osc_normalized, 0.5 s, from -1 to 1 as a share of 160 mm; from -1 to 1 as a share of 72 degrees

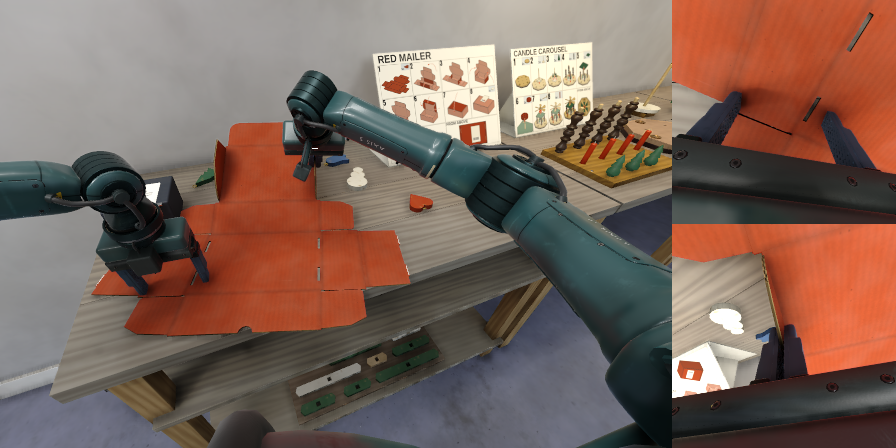R 669 -136 111, 60 -11 -79, 23 97 4, 4. L 493 158 16, 9 0 -100, -1 -100 0, 90. Base. Camera 110 -24 408, 74 -21 -64, -28 -96 0

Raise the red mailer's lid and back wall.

[0.054, -0.064, 0.004, -0.021, -0.004, 0.103, 0.90, -0.173, -0.249, 0.003, 0.002, 0.002, 0.114, -0.63, 0.000, 0.000, 0.000]
